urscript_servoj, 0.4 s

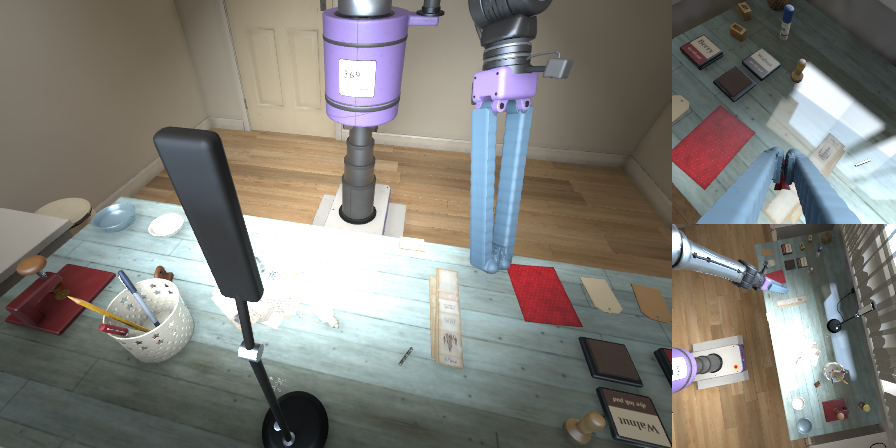R joints -26 51 105 72 -2 96, 811 372 125, 39 16 -91, 59 -80 11, 1. Torso joints 278. Camera 1241 191 556, -71 -18 -68, -23 97 -1
servoj([-0.4585, 0.8877, 1.8254, 1.2625, -0.0304, 1.6781])
rq_move(254)
set_torso([0.278])

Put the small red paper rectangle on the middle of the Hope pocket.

servoj([-0.3268, 0.8756, 1.8586, 1.3589, 0.2070, 1.2223])
rq_move(251)
